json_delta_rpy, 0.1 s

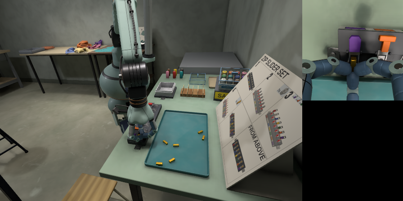R 461 -195 24, 0 0 -100, -22 98 0, 2, tips 0 -11 131, 8 6 131, -6 4 131. Base. Camera 878 -403 433, -75 46 -48, 56 82 -8

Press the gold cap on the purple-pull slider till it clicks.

{"arm": {"grip": 0.00, "thumb": {"thumb_x": 0.0, "thumb_y": 1.5, "thumb_z": -1.5}, "index": {"index_x": -2.1, "index_y": -1.0, "index_z": -1.4}, "middle": {"middle_x": 3.0, "middle_y": -1.8, "middle_z": -1.4}}}
